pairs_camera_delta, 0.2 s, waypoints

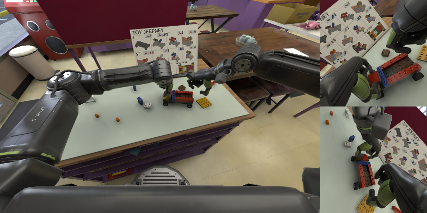R 176 -73 515, 1 61 79, -71 -55 44, 19, tips 17 23 107, 17 70 108, 6 44 74, -10 40 66, -22 40 59. L 50 -71 572, 11 64 76, -9 77 -64, 16, tips 17 -25 107, 18 -67 108, 6 -45 62, -10 -42 56, -22 -41 51. Base. Head 0 52. Camera 474, 0 -61 -79

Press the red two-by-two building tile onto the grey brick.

R: position x=+0 y=+0 z=-1 rotation rx=+0.1 ry=+0.4 rz=+0.4 grip=+1 thumb thumb_x=+0 thumb_y=+0 thumb_z=+0 index index_x=+0 index_y=+0 index_z=+0 middle middle_x=+0 middle_y=+0 middle_z=+0 ring ring_x=+0 ring_y=+0 ring_z=+0 little little_x=+0 little_y=+0 little_z=+0 | L: position x=+1 y=+1 z=+2 rotation rx=+0.0 ry=+0.0 rz=+0.1 grip=-15 thumb thumb_x=+0 thumb_y=-4 thumb_z=-2 index index_x=+1 index_y=+5 index_z=-2 middle middle_x=+0 middle_y=+0 middle_z=+0 ring ring_x=+0 ring_y=+1 ring_z=+1 little little_x=+0 little_y=+0 little_z=+0 | base forward=+0 left=+0 turn_left=+0.0
